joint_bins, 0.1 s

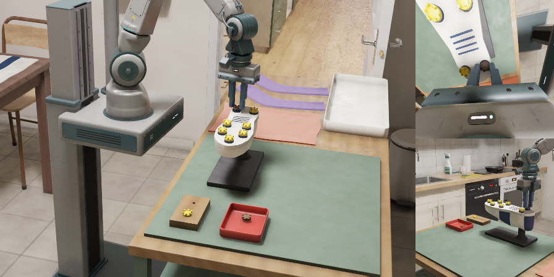R joints -28 14 -47 116 12 55 -109, 458 -92 1067, 0 0 -100, -100 10 0, 21. Torso joints 548. Base. Camera 940 -1707 1712, -30 86 -41, 94 35 4

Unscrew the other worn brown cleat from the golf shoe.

136 126 137 128 125 128 88 0 128 128 128 128
